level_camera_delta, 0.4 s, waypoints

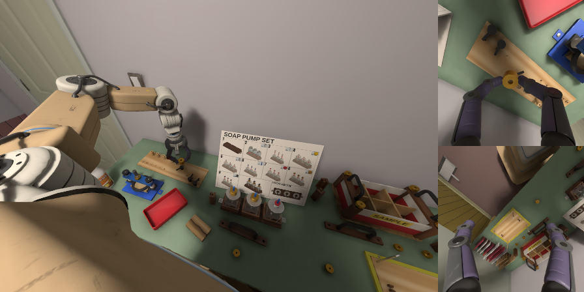R 408 270 -70, 0 100 0, -38 0 92, 126, tips 0 -74 146, 0 74 147. L -183 521 473, 0 100 1, -95 0 -33, 22, tips 0 19 145, 0 -20 146. Base. Head 38 42. Camera 626, 0 67 74, 100 0 0

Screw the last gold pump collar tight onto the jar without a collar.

R501500500500500500500t500500500i500500500 L635472429500494499485t500470484i500544473 B500500500
